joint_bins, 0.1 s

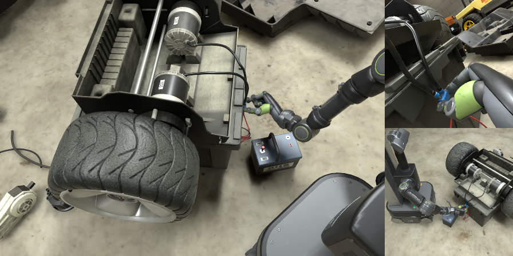R joints 101 45 23 109 -37 65 49, 544 -134 231, 67 70 -25, 73 -69 4, 10, tips 17 30 113, 20 61 112, 7 50 62, -13 48 55, -26 46 51. Torso joints 135. Camera 172 295 1119, 42 -23 -88, -63 -77 -10

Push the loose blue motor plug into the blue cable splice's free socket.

129 128 128 129 128 128 128 0 128 128 128 128 128 128 128 128 128 128 128 128 128 128 128 128
